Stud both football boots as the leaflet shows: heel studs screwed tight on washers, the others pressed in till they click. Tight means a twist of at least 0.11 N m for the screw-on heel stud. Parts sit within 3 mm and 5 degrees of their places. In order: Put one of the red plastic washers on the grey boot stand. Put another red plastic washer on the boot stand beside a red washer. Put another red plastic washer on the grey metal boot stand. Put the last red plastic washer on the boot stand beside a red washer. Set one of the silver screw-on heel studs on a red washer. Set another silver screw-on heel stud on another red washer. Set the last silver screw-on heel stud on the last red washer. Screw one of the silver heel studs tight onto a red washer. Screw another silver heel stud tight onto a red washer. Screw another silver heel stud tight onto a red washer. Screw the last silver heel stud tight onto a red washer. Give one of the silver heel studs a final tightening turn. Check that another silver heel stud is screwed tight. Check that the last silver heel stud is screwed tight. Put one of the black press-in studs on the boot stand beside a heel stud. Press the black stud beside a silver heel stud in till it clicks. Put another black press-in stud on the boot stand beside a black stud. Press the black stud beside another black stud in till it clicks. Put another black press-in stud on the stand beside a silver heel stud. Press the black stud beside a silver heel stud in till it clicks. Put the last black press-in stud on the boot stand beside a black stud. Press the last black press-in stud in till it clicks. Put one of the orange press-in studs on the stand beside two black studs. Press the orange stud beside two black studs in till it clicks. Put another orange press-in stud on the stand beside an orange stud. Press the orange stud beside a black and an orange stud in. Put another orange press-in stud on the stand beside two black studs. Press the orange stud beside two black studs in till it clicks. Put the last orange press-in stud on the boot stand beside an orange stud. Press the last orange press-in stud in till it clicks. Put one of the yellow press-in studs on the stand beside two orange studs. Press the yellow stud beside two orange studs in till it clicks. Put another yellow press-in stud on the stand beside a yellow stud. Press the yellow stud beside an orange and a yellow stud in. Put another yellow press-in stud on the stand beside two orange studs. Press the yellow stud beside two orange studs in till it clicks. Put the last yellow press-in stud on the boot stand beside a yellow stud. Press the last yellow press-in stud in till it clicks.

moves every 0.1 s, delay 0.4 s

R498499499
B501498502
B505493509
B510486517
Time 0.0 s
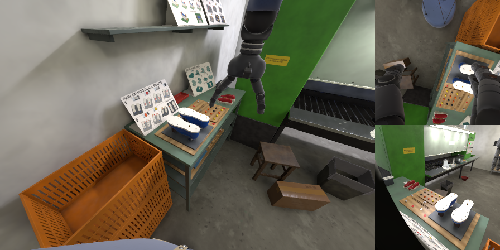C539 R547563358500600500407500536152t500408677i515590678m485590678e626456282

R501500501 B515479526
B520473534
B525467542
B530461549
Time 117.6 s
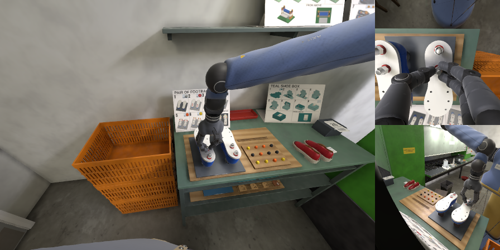C539 R525623355500600500400500501004t500485676i515510677m485512677e620496321

R498499499500540500500
R498499500500521499500
hold
R498499500500501500500i500495498m500493497
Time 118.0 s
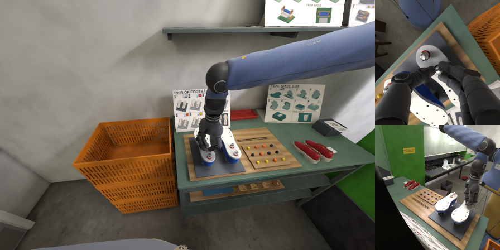C539 R525623355499600500426499568004t500485676i515510677m485512677e622501323

Ri500494498m500492497
hold
R499498500t500507497i500497498m500495498
R499497500500499500500t500501500i500499500m500499500
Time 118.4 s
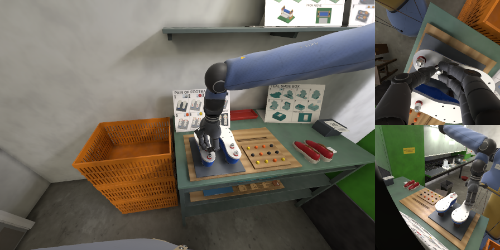C539 R525623355500600500448500585004t500485676i515510677m485512677e622503323

R499495500500490500500t500498500i500501500m500501500
R499492500500472500500t500497500i500502500m500503500e498490496
R499491500500458499500t500497499i500503499m500504499e497486495
R499494500500452499500t500495500i500507500m500506500e497488496
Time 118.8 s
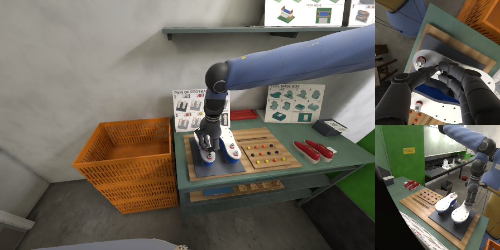C539 R525623355500600500448500586005t500484676i515511677m485512677e623503323

R499497500499452500500t500497500e497491497
R499499501499452500500t500498500i500506501m500504501
R499499501500451500500e497491497
R498499501500451500500
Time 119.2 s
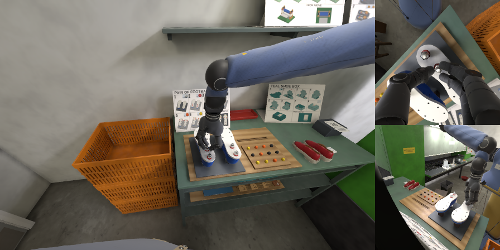C539 R525621355500600500416500555011t500481676i515513677m485515677e622499322

R498498500500451500500e496490497
R498499500500451500500
R499499500501451500500e496490496
R498499500500451500500
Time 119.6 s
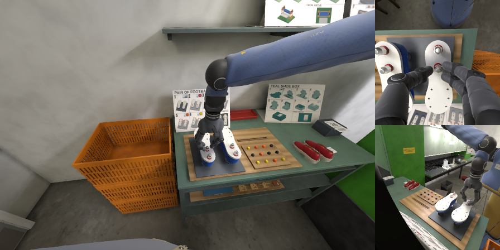C539 R525621356500600500401500485019t500478676i515520678m485520678e620495320

R497499500500450500500e494489497
R498499500500450500500
R498498500500450500500
R498499499500451500500e494490496
